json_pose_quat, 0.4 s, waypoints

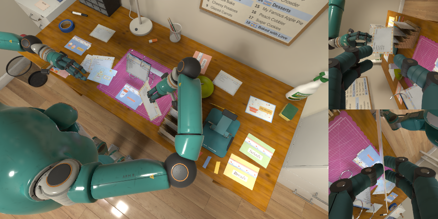R 421 -259 324, -31 42 -85, -78 40 49, 0, tips 0 -7 145, 12 7 146, -12 7 146. L 330 54 353, 6 -96 -28, -11 28 -96, 30, tips 0 24 145, 12 -23 147, -12 -23 147. Base. Camera 212 -457 948, 28 20 -94, 54 -84 -1
{"right": {"position": [0.421, -0.259, 0.324], "rotation": [0.032, 0.474, -0.837, -0.272], "gripper": 0.000, "thumb": [0.000, -0.007, 0.145], "index": [0.012, 0.007, 0.146], "middle": [-0.012, 0.007, 0.146]}, "left": {"position": [0.330, 0.054, 0.353], "rotation": [0.007, 0.061, -0.799, 0.599], "gripper": 0.030, "thumb": [0.000, 0.024, 0.145], "index": [0.012, -0.023, 0.147], "middle": [-0.012, -0.023, 0.147]}, "base": [0.000, 0.000, 0.000]}

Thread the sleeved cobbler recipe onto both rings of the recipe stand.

{"right": {"position": [0.403, -0.193, 0.320], "rotation": [0.066, 0.340, -0.820, -0.455], "thumb": [0.000, 0.003, 0.140], "index": [0.012, -0.002, 0.143], "middle": [-0.012, 0.000, 0.143]}, "left": {"gripper": 0.029}}
